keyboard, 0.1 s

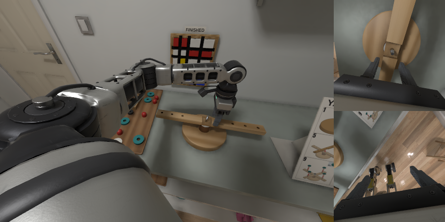R 361 206 -8, 0 100 0, 65 0 -76, 110. L 213 366 367, 0 100 -1, 24 1 97, 54. Base. Head 49 41. Camera 475, 0 66 75, 100 0 0

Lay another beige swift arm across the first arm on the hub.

L> a8 r9 w3 q1
